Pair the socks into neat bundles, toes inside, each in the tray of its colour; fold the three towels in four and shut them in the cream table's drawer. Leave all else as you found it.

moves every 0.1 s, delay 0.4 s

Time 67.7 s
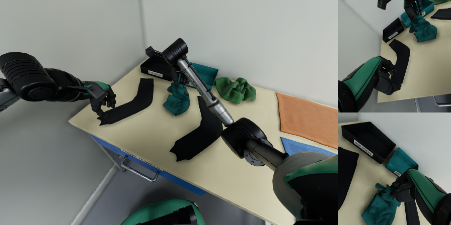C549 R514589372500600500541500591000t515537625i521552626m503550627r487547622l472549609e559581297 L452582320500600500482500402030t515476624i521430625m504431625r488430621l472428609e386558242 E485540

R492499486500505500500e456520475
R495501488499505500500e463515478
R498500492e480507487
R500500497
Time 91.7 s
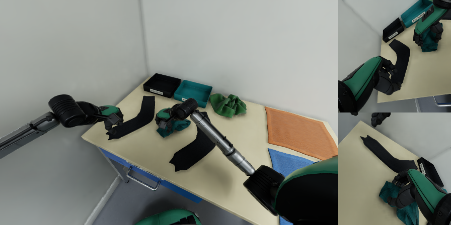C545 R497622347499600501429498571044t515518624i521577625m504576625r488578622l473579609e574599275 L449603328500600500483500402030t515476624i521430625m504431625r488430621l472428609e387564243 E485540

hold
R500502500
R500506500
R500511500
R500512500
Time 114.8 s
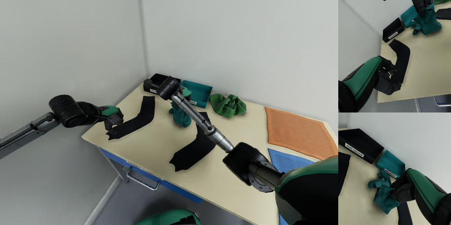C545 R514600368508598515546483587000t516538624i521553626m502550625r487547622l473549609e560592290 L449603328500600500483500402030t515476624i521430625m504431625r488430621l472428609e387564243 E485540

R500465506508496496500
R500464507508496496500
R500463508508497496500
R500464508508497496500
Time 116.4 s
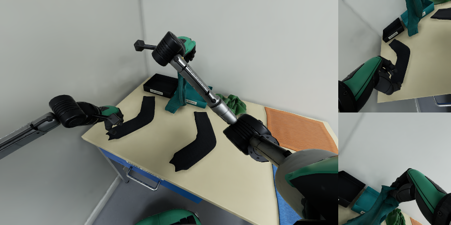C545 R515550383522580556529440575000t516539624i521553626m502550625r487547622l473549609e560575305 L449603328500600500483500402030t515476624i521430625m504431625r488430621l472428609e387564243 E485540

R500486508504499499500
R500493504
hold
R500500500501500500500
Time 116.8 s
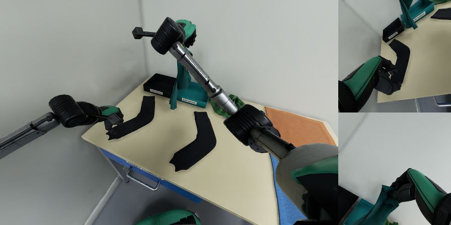C545 R514538389524573565525431568000t516539624i521553627m502550625r487547622l473549609e559569309 L449603328500600500483500402030t515476624i521430625m504431625r488430621l472428609e387564243 E485540

hold
hold
hold
hold
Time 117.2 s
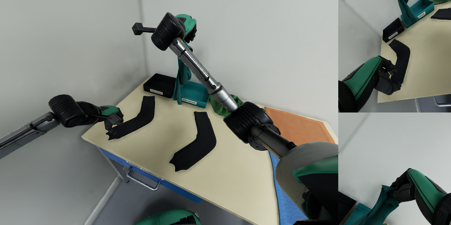C545 R514535391524571566524430567000t516539624i521553627m502550625r487547622l473549609e559567310 L449603328500600500483500402030t515476624i521430625m504431625r488430621l472428609e387564243 E485540

hold
hold
hold
hold
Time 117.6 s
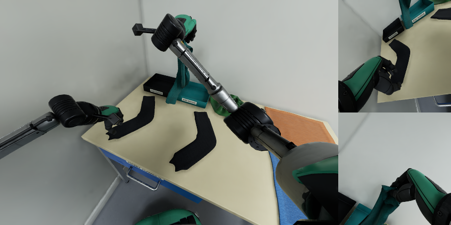C545 R514535391524571567524429566000t516539624i521553627m502550625r487547622l473549609e559568309 L449603328500600500483500402030t515476624i521430625m504431625r488430621l472428609e387564243 E485540

hold
hold
hold
hold
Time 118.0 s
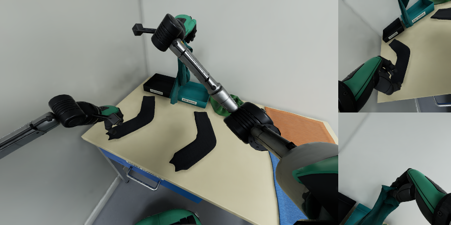C545 R514535391524571567524429566000t516539624i521553627m502550625r487547622l473549609e559568309 L449603328500600500483500402030t515476624i521430625m504431625r488430621l472428609e387564243 E485540

hold
hold
hold
hold
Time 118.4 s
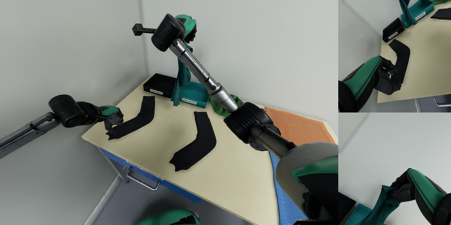C545 R514535391524571567524429566000t516539624i521553627m502550625r487547622l473549609e559568309 L449603328500600500483500402030t515476624i521430625m504431625r488430621l472428609e387564243 E485540

hold
hold
hold
hold
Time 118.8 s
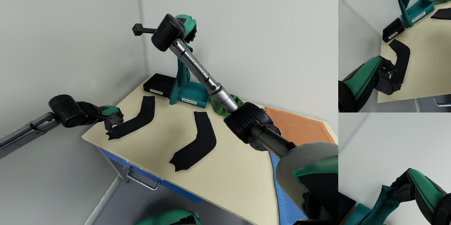C545 R514535391524571567524429566000t516539624i521553627m502550625r487547622l473549609e559568309 L449603328500600500483500402030t515476624i521430625m504431625r488430621l472428609e387564243 E485540

hold
hold
hold
hold
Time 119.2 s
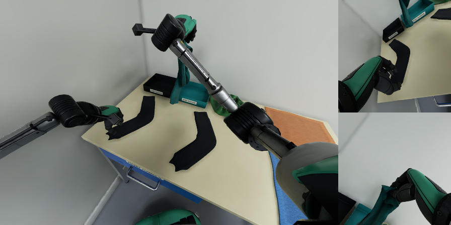C545 R514535391524571567524429566000t516539624i521553627m502550625r487547622l473549609e559568309 L449603328500600500483500402030t515476624i521430625m504431625r488430621l472428609e387564243 E485540

hold
hold
hold
hold
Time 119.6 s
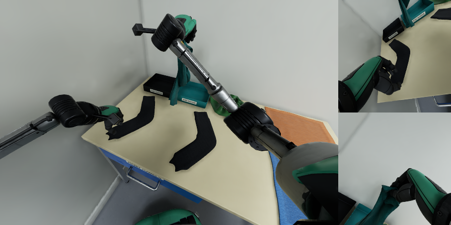C545 R514535391524571567524429566000t516539624i521553627m502550625r487547622l473549609e559568309 L449603328500600500483500402030t515476624i521430625m504431625r488430621l472428609e387564243 E485540

hold
hold
hold
hold
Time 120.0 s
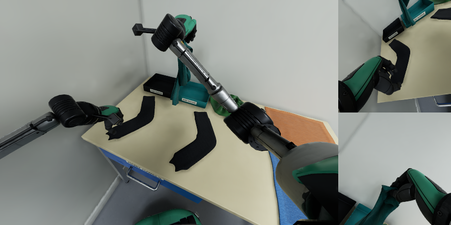C545 R514535391524571567524429566000t516539624i521553627m502550625r487547622l473549609e559568309 L449603328500600500483500402030t515476624i521430625m504431625r488430621l472428609e387564243 E485540

hold
hold
hold
hold
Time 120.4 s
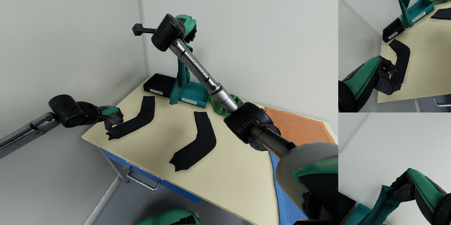C545 R514535391524571567524429566000t516539624i521553627m502550625r487547622l473549609e559568309 L449603328500600500483500402030t515476624i521430625m504431625r488430621l472428609e387564243 E485540

hold
hold
hold
hold
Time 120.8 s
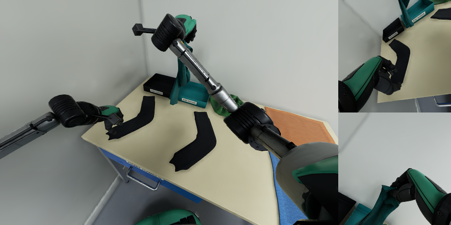C545 R514535391524571567524429566000t516539624i521553627m502550625r487547622l473549609e559568309 L449603328500600500483500402030t515476624i521430625m504431625r488430621l472428609e387564243 E485540

hold
hold
hold
hold
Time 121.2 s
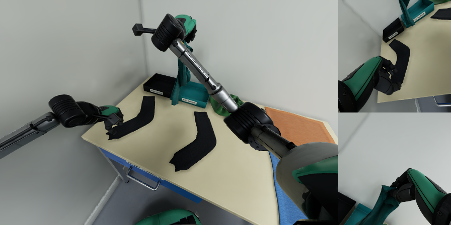C545 R514535391524571567524429566000t516539624i521553627m502550625r487547622l473549609e559568309 L449603328500600500483500402030t515476624i521430625m504431625r488430621l472428609e387564243 E485540

hold
hold
hold
hold
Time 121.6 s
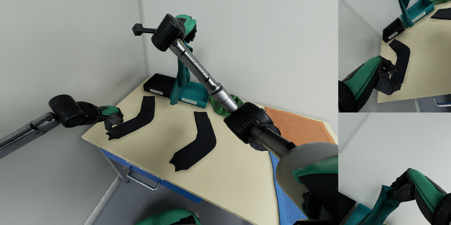C545 R514535391524571567524429566000t516539624i521553627m502550625r487547622l473549609e559568309 L449603328500600500483500402030t515476624i521430625m504431625r488430621l472428609e387564243 E485540

hold
R501501504500501500500 L499497500501500500500
R501502510499502500500 L498494500502499500500
R502505517499504500500 L496490501504499499500
R503507520498505501500 L494487501505499499500
R504509520498506501500 L492484502506499499500
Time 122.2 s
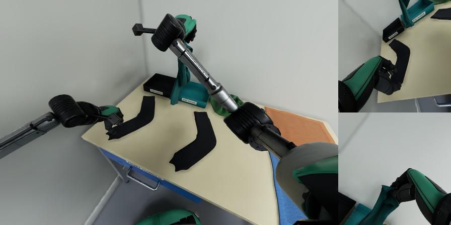C545 R514535391524571567524429566000t516539624i521553627m502550625r487547622l473549609e559568309 L449603328500600500483500402030t515476624i521430625m504431625r488430621l472428609e387564243 E485540

R505509518498506501500 L491482502507498499500
R503510511498506501500 L491482502507498499500
R502510504498505501500 L491482502507498499500
R502511495498503501500 L491483503507498499500
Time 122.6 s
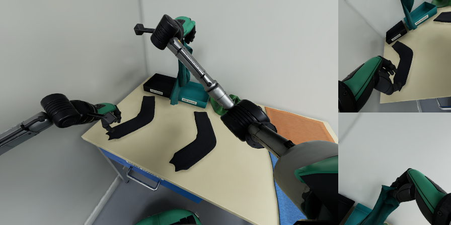C545 R515538398527572563529431566000t516539624i521553627m502550625r487547622l473549609e556566310 L447599329501600506484506401030t515476624i521430625m504431625r488430621l472428609e386563241 E485540

R503512488498501501500 L490484503506498499500
R504512481497500501500 L490485503506498499500
R504512477497500502500 L490485503506498499500
R504512476497500502500e511511494 L490486503507498499500
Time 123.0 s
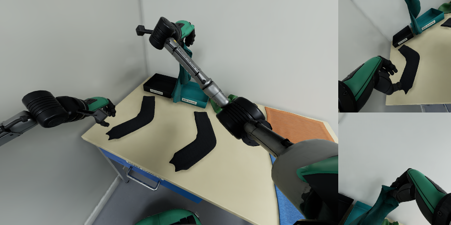C545 R517542402531575559535433566000t516539624i521553627m502550625r487547622l473549609e553565311 L444592330502599515487515402030t515476624i521430625m504431625r488430621l472428609e383561238 E485540

R503512477497501501500 L490486503507498499500
R502513479497500501500 L491487503506498500500
R501515481497500501500 L491488503505497500500
R501515483496500502500 L492489502504497500500
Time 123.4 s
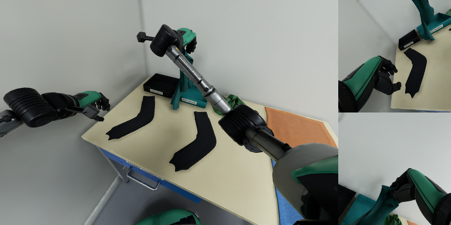C545 R518547394529577556536437568000t516539624i521553627m502550625r487547622l473549609e555569309 L440585332502597524490524403030t515476624i521430625m504431625r488430621l472428609e381559234 E485540

R501515484496501502500 L492489501504497500500
R501515484496501502500 L492489501504498500500
R500516484496500502500 L492489500504498499500
R499517484496500502500 L493490499504498499500
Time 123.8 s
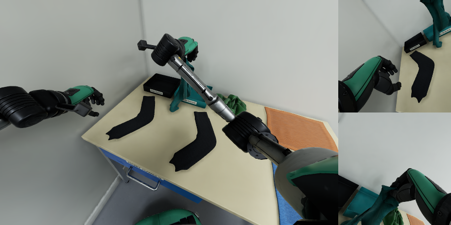C545 R519553386528580553537440571000t516539624i521553627m502550625r487547622l473549609e559574306 L436580334502595532493532405030t515476624i521430625m504431625r488430621l472428609e380557231 E485540

R499517485496500502500 L493491499504497500500
R499516486 L493492499504497500500
R499514489497500501500 L494493499503498500500
R499511492 L496495499502499500500
